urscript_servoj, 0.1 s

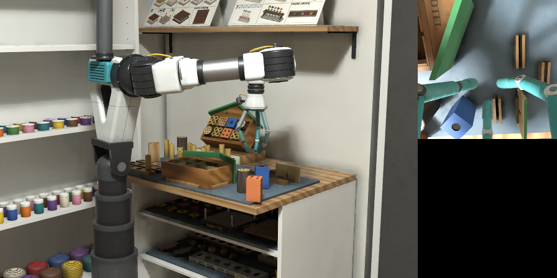R joints 103 51 -103 105 -84 85 -104, 479 -187 962, -2 0 -100, 91 -41 -2, 32, tips 0 -22 200, 20 11 200, -19 11 200. Torso joints 355. Base. Camera -899 -1743 1370, 59 79 -18, 80 -60 0
servoj([1.7986, 0.8955, -1.7935, 1.8282, -1.4641, 1.4865, -1.8087])
rq_move(209)
set_thumb([0.000, -0.022, 0.200])
set_index([0.020, 0.011, 0.200])
set_middle([-0.019, 0.011, 0.200])
set_torso([0.355])
set_base([0.000, 0.000, 0.0000])

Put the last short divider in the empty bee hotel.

servoj([1.7940, 0.9039, -1.7991, 1.7138, -1.4692, 1.4837, -2.1654])
